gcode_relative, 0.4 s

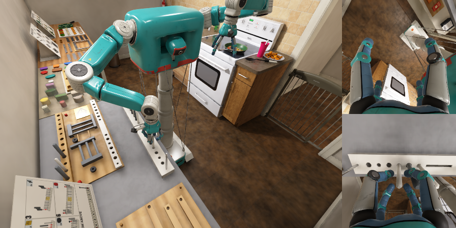R 402 -332 121, -1 -1 -100, -68 73 0, 33, tips 0 -23 123, 23 0 123, 0 23 123, -23 0 123. L 330 151 445, 0 0 -100, 0 -100 0, 126, tips 0 73 123, 73 0 123, 0 -73 123, -73 0 123. Base. Camera 858 -546 764, -59 42 -69, 56 83 3

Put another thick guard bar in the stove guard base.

T1 G91 G1 X-0.4 Y-0.4 Z21.5
